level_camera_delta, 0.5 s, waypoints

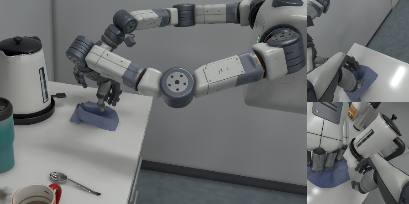R -140 550 1061, 0 100 0, -92 0 -40, 32, tips 15 24 124, 21 70 126, 4 71 125, -12 71 122, -27 73 109. L -76 555 940, -1 100 0, -53 0 -85, 32, tips 15 -23 124, 21 -70 125, 4 -71 125, -12 -71 122, -27 -73 109. Camera 628, 5 49 87, 99 -11 0

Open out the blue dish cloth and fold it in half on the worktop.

R497508496499497500501t500500500i500500500m500500500r500500500l500500500 L496506508500512500501t500500500i500499500m500500500r500500500l500500500
